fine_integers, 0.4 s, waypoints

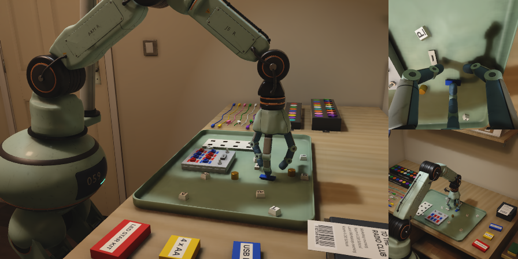R 566 37 30, 0 0 -100, 82 -57 0, 44, tips 0 -30 147, 26 15 147, -26 15 147. Base. Camera 644 -768 352, -32 91 -27, 95 32 -4
56574,3720,3028,-27815,-14584,10,4426,0,-3001,14692,2604,1509,14687,-2632,1497,14677,0,0,0

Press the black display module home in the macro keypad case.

56498,2873,2991,-27813,-14588,15,4431,0,-2918,14612,2658,1556,14606,-2676,1549,14713,-11,19,0
